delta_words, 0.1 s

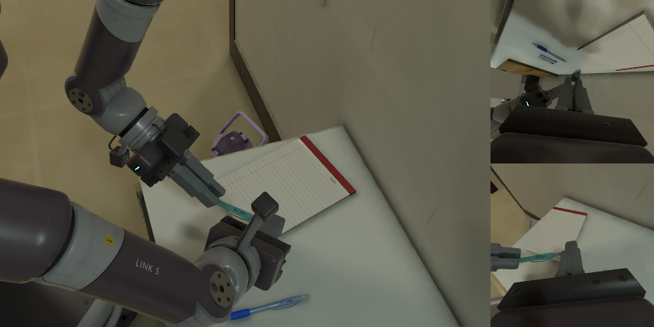R 53 644 362, 43 57 70, 87 -5 -49, 0. L -39 636 412, 71 58 -41, 49 1 87, 8. Camera 751, 1 80 59, 100 -2 0

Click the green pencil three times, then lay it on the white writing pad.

R right 4 up 4 near 8 tipaway 0 L right 10 down 2 away 8 ccw 1 close 8
